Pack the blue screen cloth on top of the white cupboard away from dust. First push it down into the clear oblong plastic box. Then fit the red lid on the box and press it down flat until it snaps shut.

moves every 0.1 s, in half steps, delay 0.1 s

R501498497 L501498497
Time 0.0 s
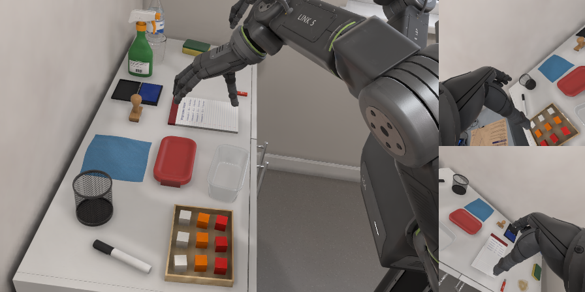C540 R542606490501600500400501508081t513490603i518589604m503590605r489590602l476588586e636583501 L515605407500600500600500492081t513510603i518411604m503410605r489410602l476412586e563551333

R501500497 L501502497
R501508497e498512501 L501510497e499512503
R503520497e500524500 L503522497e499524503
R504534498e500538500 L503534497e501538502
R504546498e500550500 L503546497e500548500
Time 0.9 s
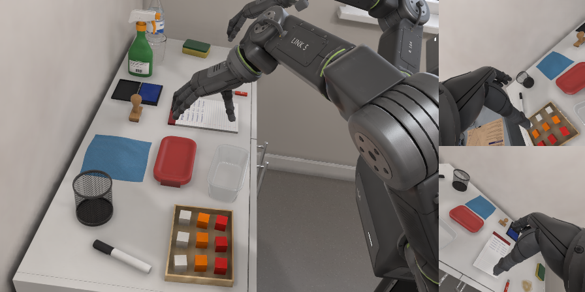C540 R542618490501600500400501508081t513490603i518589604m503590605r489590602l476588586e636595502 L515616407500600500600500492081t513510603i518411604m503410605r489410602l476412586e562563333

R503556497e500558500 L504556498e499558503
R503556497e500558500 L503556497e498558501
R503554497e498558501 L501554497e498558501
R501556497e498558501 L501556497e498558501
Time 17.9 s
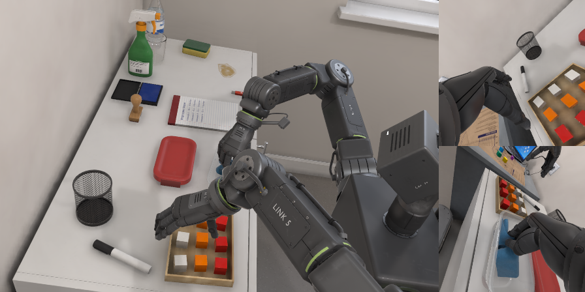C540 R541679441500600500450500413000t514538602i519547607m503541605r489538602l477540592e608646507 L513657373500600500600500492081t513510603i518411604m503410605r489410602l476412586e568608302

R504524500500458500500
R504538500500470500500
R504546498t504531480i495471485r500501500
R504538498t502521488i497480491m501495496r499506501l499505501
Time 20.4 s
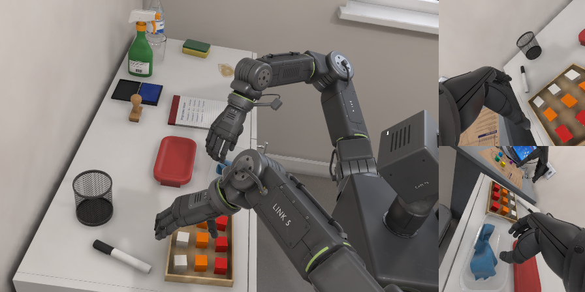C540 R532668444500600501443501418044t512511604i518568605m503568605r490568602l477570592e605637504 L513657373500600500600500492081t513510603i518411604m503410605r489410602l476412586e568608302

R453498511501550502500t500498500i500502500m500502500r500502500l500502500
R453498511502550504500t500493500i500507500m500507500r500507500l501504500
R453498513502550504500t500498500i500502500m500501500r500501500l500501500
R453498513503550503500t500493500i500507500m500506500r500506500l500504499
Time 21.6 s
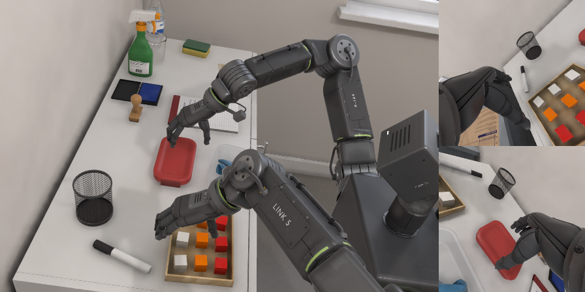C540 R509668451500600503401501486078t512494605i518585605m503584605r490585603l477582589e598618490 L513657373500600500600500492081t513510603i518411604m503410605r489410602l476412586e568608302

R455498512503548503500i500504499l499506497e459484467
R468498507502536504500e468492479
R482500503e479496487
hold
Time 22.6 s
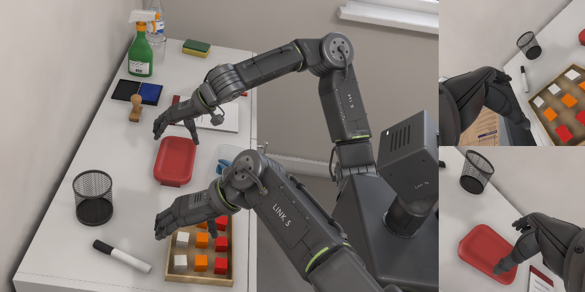C540 R503668452500600504400499508081t513488603i518590604m503590605r490590602l476588586e592616485 L513657373500600500600500492081t513510603i518411604m503410605r489410602l476412586e568608302

Rt498483489i500518488m500516490r500511493l499510492
Rt499485488i500516488m500516489r500518488l499513489
Rt499491491i500508492m500511491r500513490l498514487
Ri500505495m500507494r500510492l499509491
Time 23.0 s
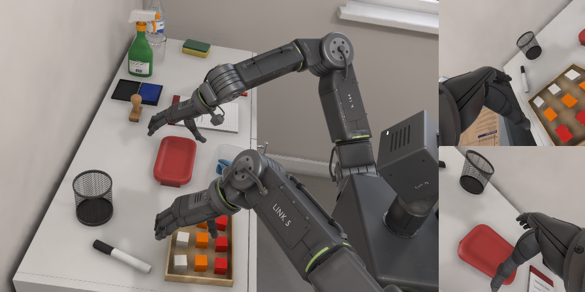C540 R503668452500600504400499508081t512471591i518608592m503608593r489607591l475600576e592616485 L513657373500600500600500492081t513510603i518411604m503410605r489410602l476412586e568608302

Rt501498498
Rl500503497
R504512498t501501501i500498501m500499500r500498502l501500500
R504534500t500504503i499496502m500498501l500500501e489522515
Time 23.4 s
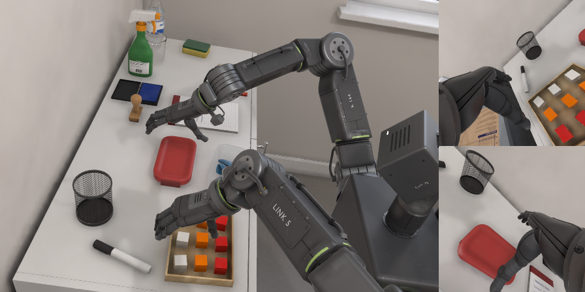C540 R503668452500600504400499508081t513469589i518610590m503611591r489611588l475604571e592616485 L513657373500600500600500492081t513510603i518411604m503410605r489410602l476412586e568608302

R504558500t500504504i500495503m500495504r500495504l501498503e483532522
R504574500t500501501i500499500m500500501
R504578500t500503502i500499501m500499500
R504572498t500501501i500499502m500498502
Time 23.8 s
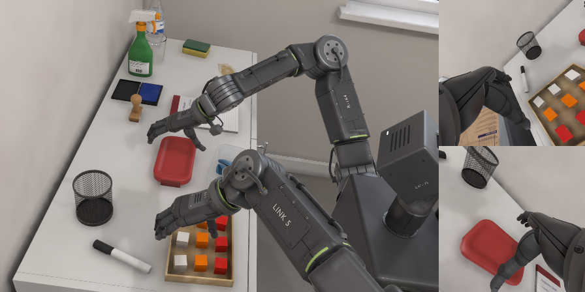C540 R503678452500600504400499508081t513472592i518606592m503609592r490606592l475601575e590620488 L512657373500600500600500492081t513510603i518411604m503410605r489410602l476412586e568608302

R504564498t500501500i500501500m500499501
R504554498t500499499i500500501
R502542499t500499500i500499501
R502524499t500504503i500497502m500499500
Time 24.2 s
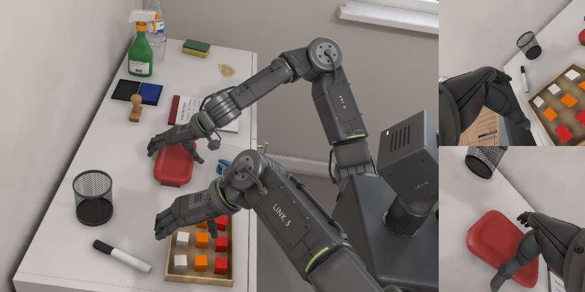C540 R503688452500600504400499508081t513473592i518606593m503607594r490606592l476601575e588622489 L513657373500600500600500492081t513510603i518411604m503410605r489410602l476412586e568608302

Rt500500501i500499501m501500500
Rt500502501i500498501m500498501
Rt500499500i500498502m500499502r500498502l501498502
Rt500503502i500494504m500496504r500496504l501495505
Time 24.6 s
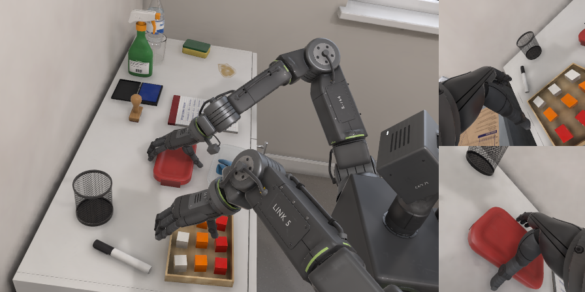C540 R503689452500600504400499508081t513475594i518604595m503606594r490606592l476601575e587623489 L513657373500600500600500492081t513510603i518411604m503410605r489410602l476412586e568608302

Rm500496504r500495504
Rt500503502i500494504m500494504r500494504l500495504
Rt500502502i500495503m500494504r500494504l500495504
Rt500502502i500495503m500494504r500494503
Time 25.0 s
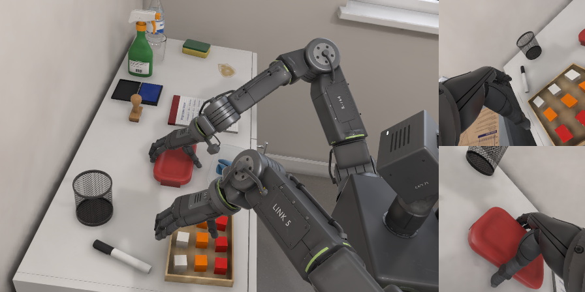C540 R503689452500600504400499508081t513478597i518597599m503600599r490599597l476594581e587623489 L513657373500600500600500492081t513510603i518411604m503410605r489410602l476412586e568608302

Rt500503502m500495503r500494503l500495504
Rt500504502i500501500m500494503r500494503
Rt500501500i500501499m500494503l500494504
Rt500498499m500495503r500496502l500495503
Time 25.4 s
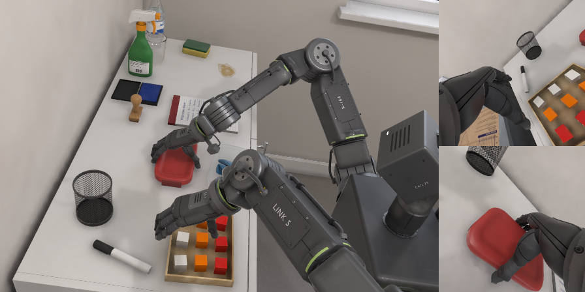C540 R503689452500600504400499508081t512481599i518597600m503593603r490592601l476589585e587623489 L513657373500600500600500492081t513510603i518411604m503410605r489410602l476412586e568608302

Rm500495502r500496501
Rm500495501r500496501l500497502
R502500499499500498500i500501500m500494501r500501500l500498501
Rt500505502i500499500m500499500r500499501l500501499
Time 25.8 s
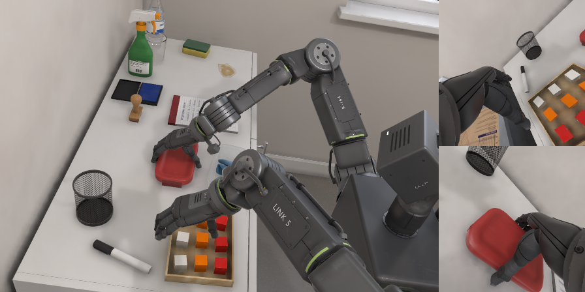C540 R503689452500600504400499508081t513478597i518597600m503589605r490590602l476586587e587623489 L513657373500600500600500492081t513510603i518411604m503410605r489410602l476412586e568608302

Rt500509504i500497501m500499500r500498501
Rt500510504r500499500
Rt499506503i500498501m500496501r500499500
Rt498504501m500494501r500498501l500501500
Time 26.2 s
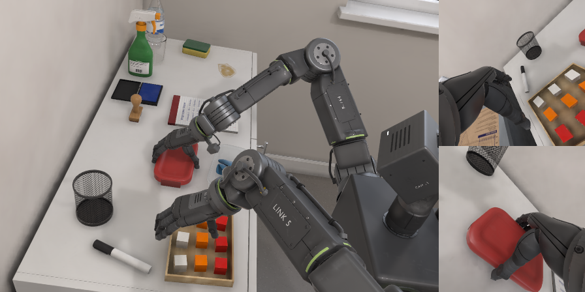C540 R503689452500600504400500508081t514484600i518595600m503591605r489591601l477586587e587623489 L513657373500600500600500492081t513510603i518411604m503410605r489410602l476412586e568608302

Rt497502500r500498501
hold
Rr501497501
hold
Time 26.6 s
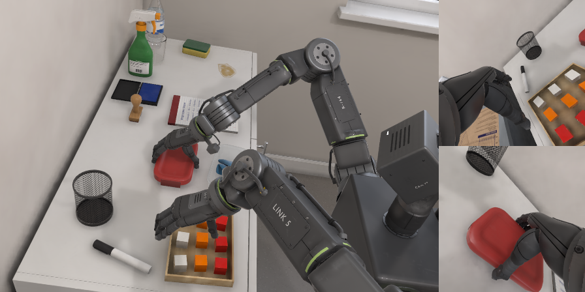C540 R503689452500600504400500508081t513484600i518594600m503591605r490591602l476587586e587623489 L513657373500600500600500492081t513510603i518411604m503410605r489410602l476412586e568608302

R502498499
R502488499
R502474499
R502452499t499501501i500498501r500496501
R501434497
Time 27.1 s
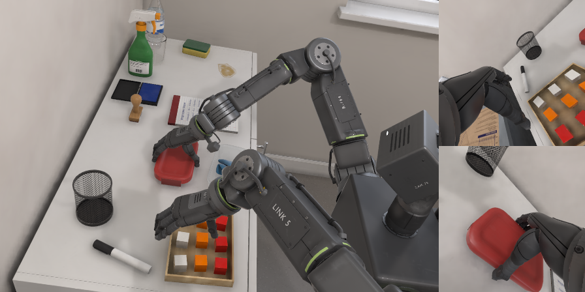C540 R503686452500600504400500508081t513483599i518594601m503590605r490591602l476587586e588622489 L512657373500600500600500492081t513510603i518411604m503410605r489410602l476412586e568608302

R503418497
R509410494
R527420487500504500500
R548436476500510500500
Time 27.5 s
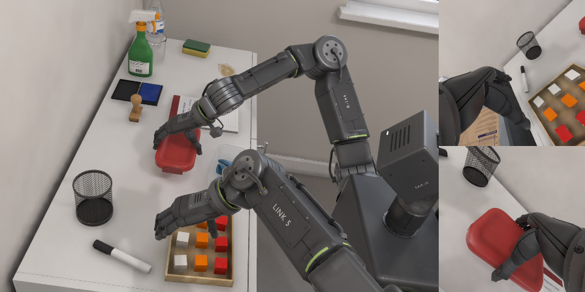C540 R504673452500600504400500509081t513482600i518594601m503590605r490590602l476587586e592619488 L512657373500600500600500492081t513510603i518411604m503410605r489410602l476412586e568608302

R567462464502514499500
R578480457502516499500
R580494457502516499500
R573500462500516500500
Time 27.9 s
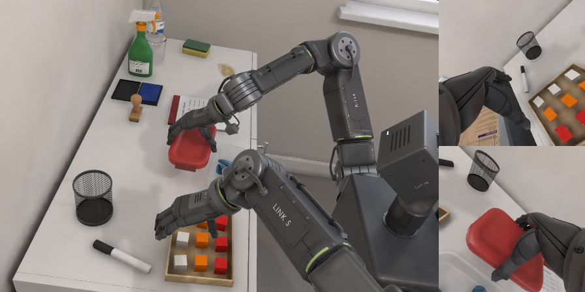C540 R515669446500600504401500516081t513482600i518594601m503590605r490590602l477587586e598615486 L513657373500600500600500492081t513510603i518411604m503410605r489410602l476412586e568608302

R554502474500512500500
hold
hold
hold
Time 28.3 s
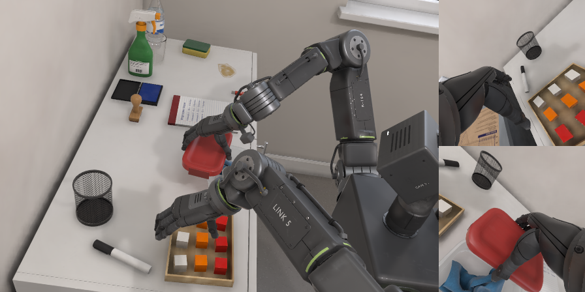C540 R522669443500600504402499522081t513482600i518594601m503590605r490590602l477587586e602613485 L513657373500600500600500492081t513510603i518411604m503410605r489410602l476412586e568608302

hold
hold
R525500492498498494500
R547502487496496491500
R562508483494496485500
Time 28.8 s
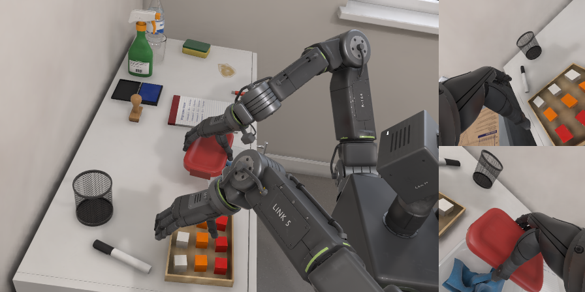C540 R524669442503600503402502521081t513482600i518594601m503590605r490590602l477587586e603613486 L512657373500600500600500492081t513510603i518411604m503410605r489410602l476412586e568608302

R563514485493496483500
R549520489496498484500
R534524493497498486500
R522524495
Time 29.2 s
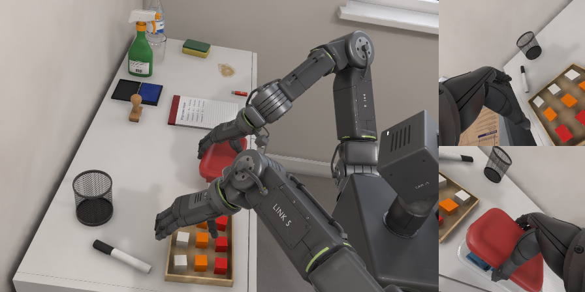C540 R533672440510599501402510519081t513482600i518594601m503590605r490590602l477587586e606614488 L513657373500600500600500492081t513510603i518411604m503410605r489410602l476412586e568608302

R516522496
R514516497
R513510495
R514506497
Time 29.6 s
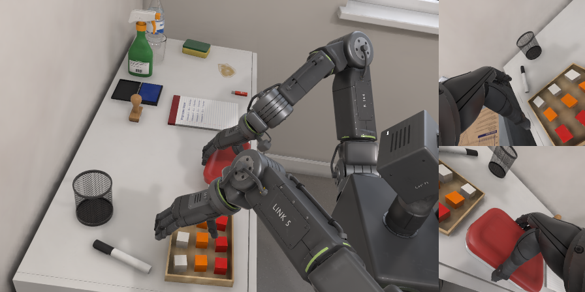C540 R535675440512599500403512519081t513482600i518594601m503590605r490590602l477587586e606615489 L513657373500600500600500492081t513510603i518411604m503410605r489410602l476412586e568608302

R512504497501500502500e503508507
R510504498501500508500e506508509
R507506497503500514500
R506508498504500520500
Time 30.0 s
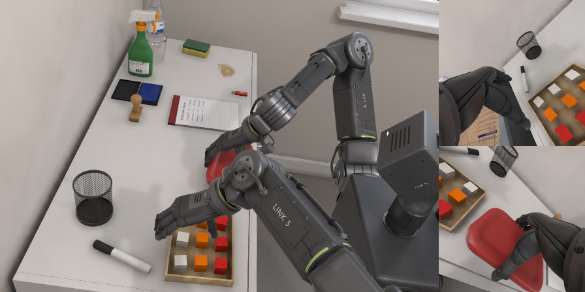C540 R536676440509600501402509519081t513482600i518594601m503590605r490590602l477587586e607616490 L512657373500600500600500492081t513510603i518411604m503410605r489410602l476412586e568608302

R506512498505500522500
R504512498503500518500
R504512498503500512500
R501510497
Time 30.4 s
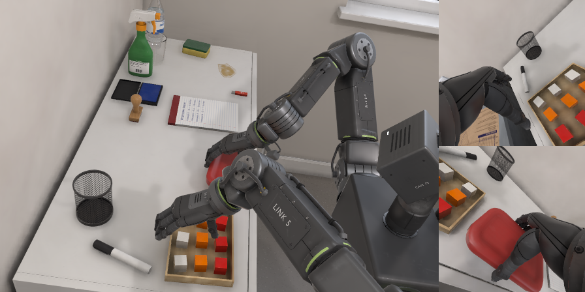C540 R536678440499600503402499519081t513482600i518594601m503590605r490590602l477587586e608616490 L513657373500600500600500492081t513510603i518411604m503410605r489410602l476412586e568608302

hold
Ri500499500m501495501r500496501
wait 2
Rt498502500i500500501m500497500r500498501
Rt500501500i500501500m499500500r501500500
Rt500499499m500501499r500501500l500501499
Rt500498499i500501499m500502499r500502499
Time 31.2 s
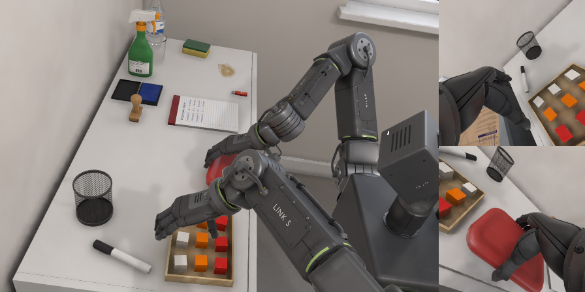C540 R536679439498600504402497519081t513482599i518595601m503591605r489591602l476587586e608616490 L513657373500600500600500492081t513510603i518411604m503410605r489410602l476412586e568608302

Rt498497499i500502498m500502499r500502499l500502499
Rt498497498i500503497m500503498r500503498l500503498
Rt499493495i500509494m500512493r500510493l500510492
Rt500494495i500507496r500509494
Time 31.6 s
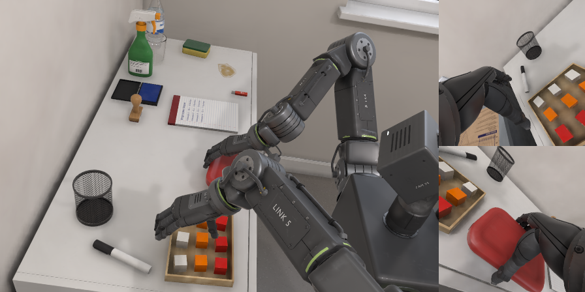C540 R536679439498600503402498519081t512478597i518597598m503594603r489593600l476590584e608616490 L513657373500600500600500492081t513510603i518411604m503410605r489410602l476412586e568608302

Rt498495495i500504498r500509494l500507494
Rt500498497
R502494499l499503497
R504484498t501501500
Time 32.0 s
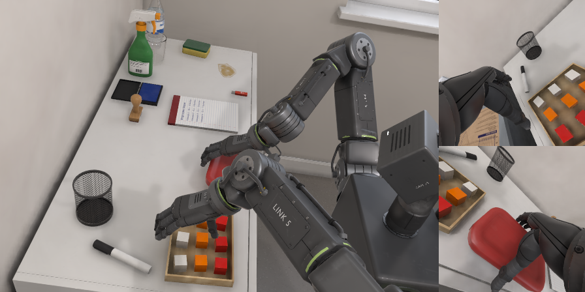C540 R536679439498600503402498519081t511471591i518603595m503604597r489604594l477595580e608616490 L513657373500600500600500492081t513510603i518411604m503410605r489410602l476412586e568608302

R506474500
R508464499t501503503
R508462499t501503503i500496503m501493504r500495504l500488508
R506466500t501508507i500490507m501487508r500489507l500484510
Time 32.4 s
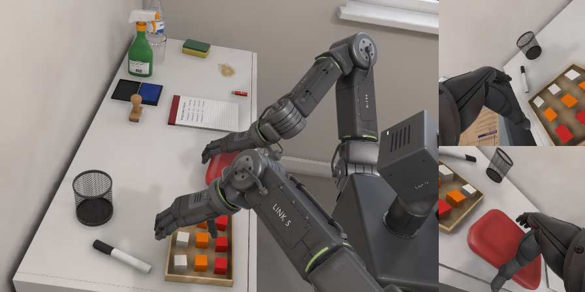C540 R537675439498600503402498519081t512473593i518603595m503604597r489604593l477596579e610616490 L513657373500600500600500492081t513510603i518411604m503410605r489410602l476412586e568608302

R504474500498502501500t500510506i500489507m500487507r500488508l500485509
R503482503t500509506i500488507m500487505r500487505l500496502
R504488505t500508504i500487504m500487502r500488503l500499501
R504492505498502501500t500506504i500488503m500489501r500488501
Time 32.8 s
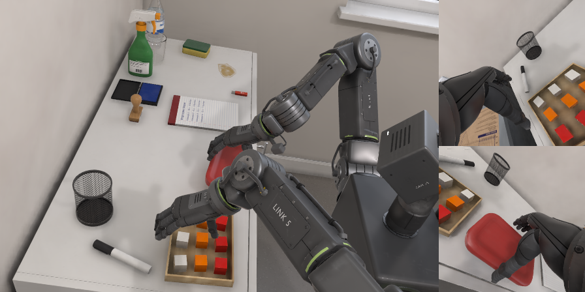C540 R538671440498600503402498520081t513483600i518590604m503588605r489590602l477579590e612616491 L513657373500600500600500492081t513510603i518411604m503410605r489410602l476412586e568608302

R504494505t500507503i500491501m500495500r500494500
R504496505498502501500t500510503i500495500m500495500r500495500
Rt500513502i500496500r500496500
R503500503498502501500t500507502i500499500m500499500r500497500
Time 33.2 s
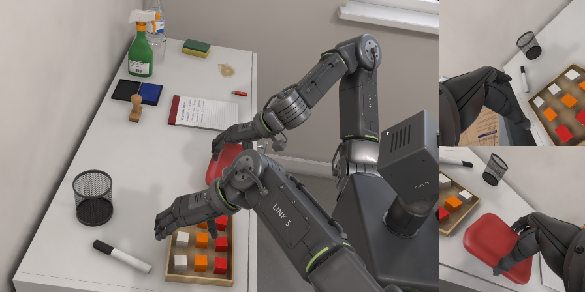C540 R538670441498600502402498521074t513492604i517579605m503579605r489580602l477579590e613617492 L513657373500600500600500492081t513510603i518411604m503410605r489410602l476412586e568608302

R503502503t500518503i500491501m500495500
R503506503t500499499i500499500m500499500
R503508501t500499499i500501500
R503510501t500493498
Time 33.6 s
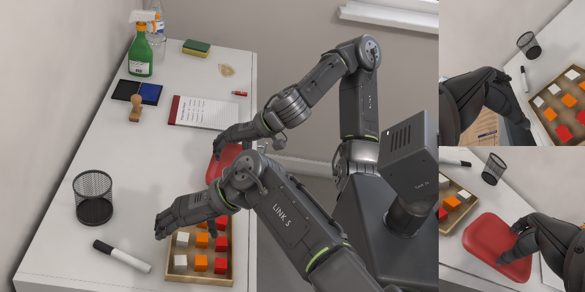C540 R538671441498600501402497521058t513504606i517574606m503576605r489578602l477579590e613618492 L513657373500600500600500492081t513510603i518411604m503410605r489410602l476412586e568608302

R502510499t500498499m500501500
R502512499t500501500
R502512499t501516501i500492500m500496500
R502512499t502530498i500484499m500491499
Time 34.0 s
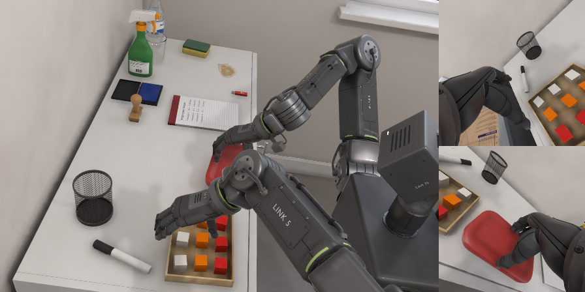C540 R538673441498600501402497521065t512499605i517577606m503577605r489578602l477579590e613618492 L513657373500600500600500492081t513510603i518411604m503410605r489410602l476412586e568608302

R500512500t502534497i500483499m500490499r500494500l500495502
R498514501500500500500t501497499i500507500m500504500r500499500l499500500
R498516501t501482499r500501500
Rt501473499l500502499
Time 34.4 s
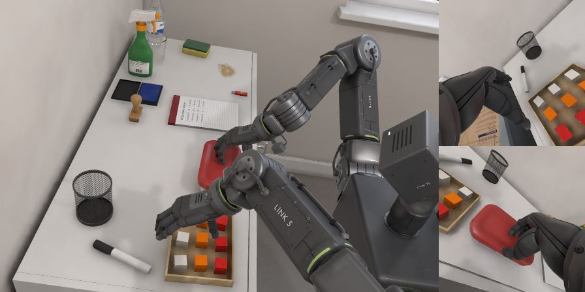C540 R538673441498600501402498521037t512520604i517567606m503572605r489575602l477577591e612618492 L513657373500600500600500492081t513510603i518411604m503410605r489410602l476412586e568608302

Rt501473498i500510499
Rt501488499i500507499
Rt500501500i500507499
Rt500506501i500507499
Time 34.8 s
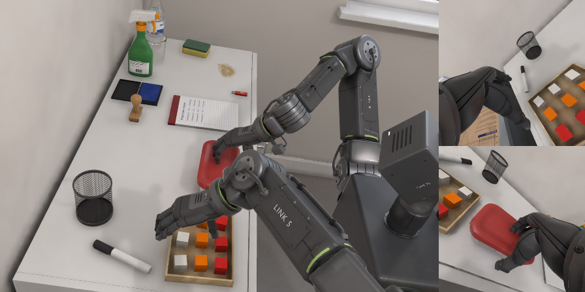C540 R538674441497600501402496521069t513495603i517575605m504577605r489578602l478576591e612618492 L513657373500600500600500492081t513510603i518411604m503410605r489410602l476412586e568608302

R500504500t499506501
R502484499i500500501
R503458501t500499500i500499501m500504502r500502500l499505498
R503426512
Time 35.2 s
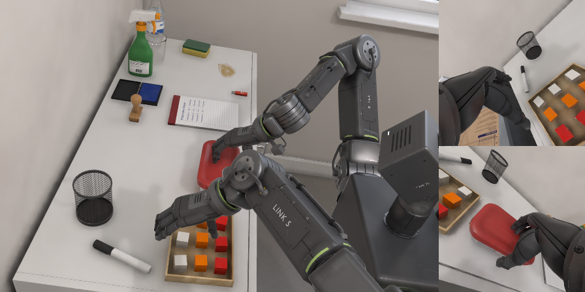C540 R538673441497600501402497521065t512501604i517581605m504577605r489578602l478576591e613618492 L512657373500600500600500492081t513510603i518411604m503410605r489410602l476412586e568608302

R504400524t500497500i500501500m500503500r500503500l499505498e535496496
R505390539t500495500i500504500m500504499r500505500l499506498e550492490
R506388552t500497500i500502500m500502499r500503500l499504498e557486485
R508402551t500495500i500504500m500505500r500505500l500505497e553484481
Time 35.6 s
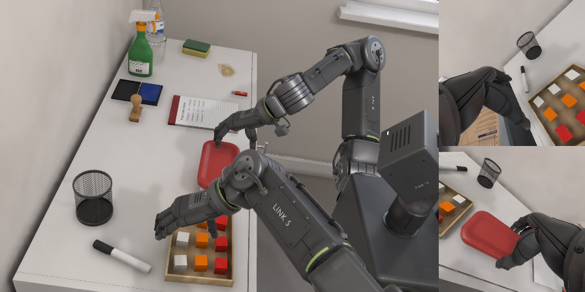C540 R538659445498600500402498521073t512497604i517583605m504582605r489582602l477581589e620617491 L513657373500600500600500492081t513510603i518411604m503410605r489410602l476412586e568608302

R507418545e544482480
R506446530e527486482
Rl500501500e514490488
R502488506
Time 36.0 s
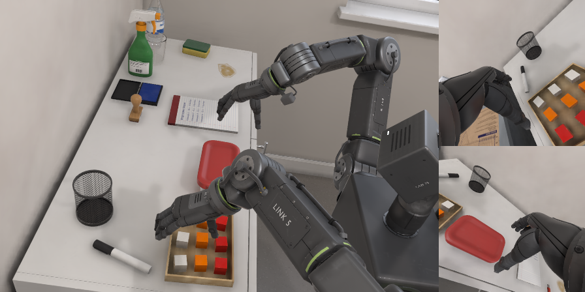C540 R539647452498600500402498521080t512493604i517586605m504586605r489586602l477585587e625615489 L513657373500600500600500492081t513510603i518411604m503410605r489410602l476412586e568608302

hold
hold
hold
R495518489500498500500t500503501r500498500l500499501
R486538477500494500500t500511502i500495501m500497500r500495500l500496502
